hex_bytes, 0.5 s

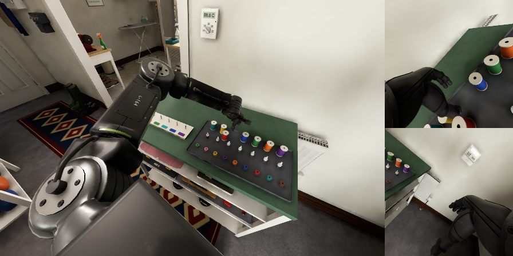R 534 278 -87, 0 100 0, 61 0 79, 81, tips 13 -10 103, 18 89 104, 3 90 105, -11 90 102, -24 88 86. L 223 475 474, 0 100 0, -63 0 -78, 48, tips 13 -9 105, 20 -70 105, 5 -70 105, -8 -34 56, -18 -33 50. Base. Head 38 46. Camera 561, 0 72 70, 100 0 0

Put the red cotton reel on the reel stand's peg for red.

8097FB7FB8008008000008008008008008008008008008008008008008008008006E49D787B7FE7EDA0B6E08018328068007ED8068007F480680080080C800800800800800800800800
